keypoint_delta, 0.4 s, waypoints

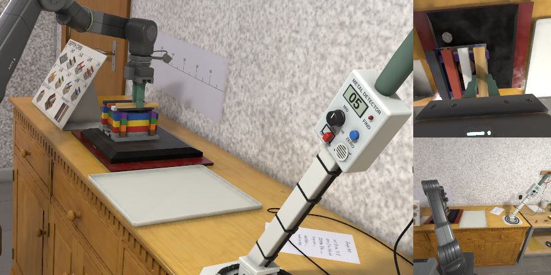R -177 399 1722, 0 100 0, 50 0 -86, 21. Base. Camera 559, 3 27 96, 99 -10 0

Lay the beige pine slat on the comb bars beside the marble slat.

R499510501503501493495501506 B500500500
